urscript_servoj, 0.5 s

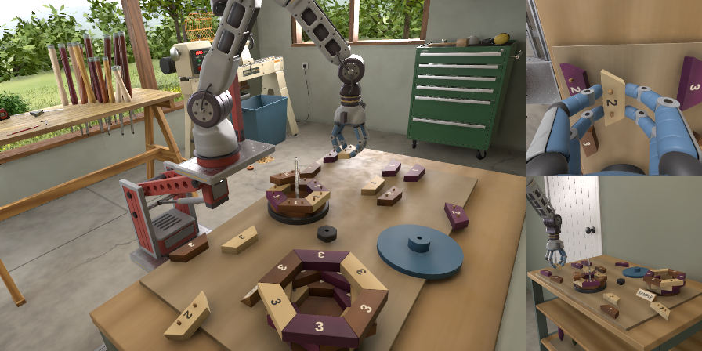R joints -24 24 118 0 38 23, 721 189 62, 0 0 -100, 100 0 0, 27, tips 18 -22 146, 18 21 146, -18 21 146, -18 -22 146. Torso joints 382. Base. Camera 1175 -736 472, -61 67 -43, 76 64 -8
servoj([-0.4129, 0.4102, 2.0670, 0.0084, 0.6659, 0.4026])
rq_move(200)
set_thumb([0.018, -0.022, 0.146])
set_index([0.018, 0.021, 0.146])
set_middle([-0.018, 0.021, 0.146])
set_ring([-0.018, -0.022, 0.146])
set_torso([0.382])
set_base([0.000, 0.000, 0.0000])

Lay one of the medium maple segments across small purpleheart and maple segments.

servoj([-0.2077, 0.3520, 2.0293, 0.0064, 0.7642, 1.0758])
rq_move(230)
set_thumb([0.018, -0.013, 0.143])
set_index([0.018, 0.008, 0.142])
set_middle([-0.018, 0.009, 0.142])
set_ring([-0.018, -0.009, 0.142])
set_base([0.000, 0.000, -0.0001])
